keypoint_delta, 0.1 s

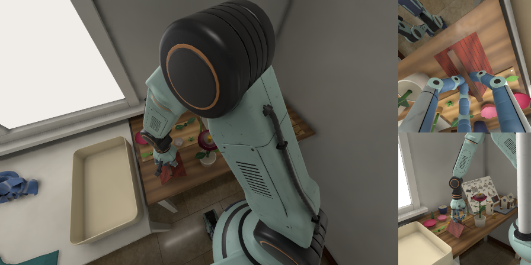R -136 649 257, 0 100 -1, -79 0 61, 5, tips 0 -8 145, 15 9 146, -6 2 143. Base. Camera 763, 0 84 54, 100 0 0

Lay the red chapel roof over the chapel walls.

R509480517493502506488499513t501516491i475480481m519491486 B500500500
